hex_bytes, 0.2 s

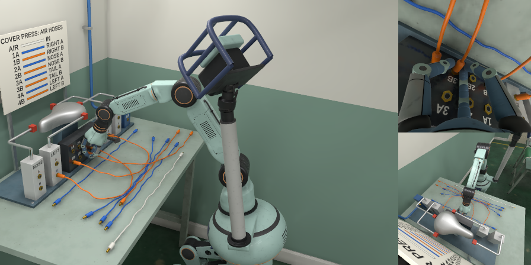R -404 861 1434, -36 93 13, -33 0 -95, 14, tips 0 -29 146, 6 4 147, -8 2 149. Base. Camera 919, 4 44 90, 100 -10 0

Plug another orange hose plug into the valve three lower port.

86A7FD7DB7C3775759FFF800823800800800800800800800800800800
